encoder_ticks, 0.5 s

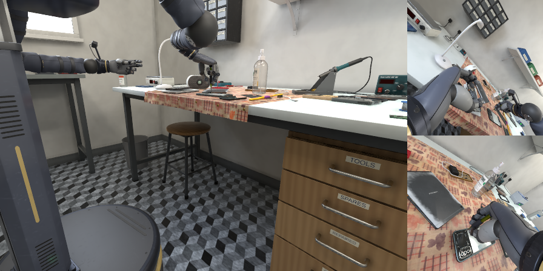R joints 42 19 -62 89 -3 -100 94, 585 -143 817, 15 -10 -98, 71 -68 18, 3, tips 15 38 124, 23 57 125, 6 54 124, -10 40 61, -21 40 55. L joints -17 27 7 103 121 -36 -4, 470 231 905, 29 -96 0, -96 -29 0, 35, tips 15 -22 124, 24 -72 125, 6 -72 125, -10 -40 66, -22 -39 59. Torso joints 704. Base. Camera -222 -693 856, 77 56 -29, 59 -81 0
2523,2259,1346,3062,2013,910,3118,3,15,38,124,23,57,125,6,54,124,-10,40,61,-21,40,55,1858,2356,2124,3221,3422,1639,2006,35,15,-22,124,24,-72,125,6,-72,125,-10,-40,66,-22,-39,59,704,0,0,2048

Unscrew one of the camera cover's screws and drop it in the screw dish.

2512,2342,1323,3128,2056,1048,3022,0,17,54,117,22,49,122,5,48,121,-10,41,58,-21,41,52,1861,2357,2121,3220,3421,1642,2008,35,16,-22,124,24,-71,125,6,-72,125,-10,-40,66,-21,-39,59,703,0,0,2048
